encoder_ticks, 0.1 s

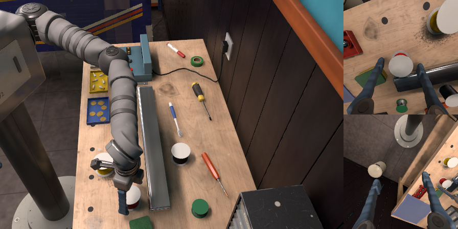R joints 123 77 -84 136 -112 143 -151, 283 -326 1161, 0 0 -100, 34 94 0, 124. L joints 88 -5 -95 56 -121 103 -146, 589 -98 927, 0 0 -100, -9 100 0, 98. Camera 877 -506 1857, -24 62 -74, 92 39 3
3451,2929,1089,3594,774,3673,329,124,3052,1989,973,2683,670,3221,390,98

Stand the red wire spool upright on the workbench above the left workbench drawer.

3451,2929,1089,3594,775,3673,329,124,3039,1987,969,2679,668,3208,394,58
